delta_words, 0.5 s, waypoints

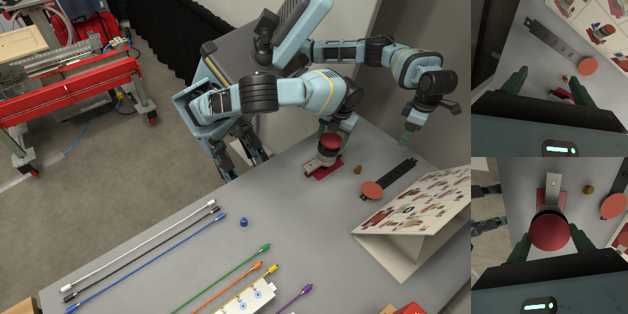R 315 738 687, 0 100 0, 80 0 -59, 74. L 557 705 674, 1 100 0, -58 1 -82, 82. Base. Camera 884, -3 77 64, 100 4 0

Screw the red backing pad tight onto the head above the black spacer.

R left 1 up 5 cw 1 open 12 L left 1 B500500500
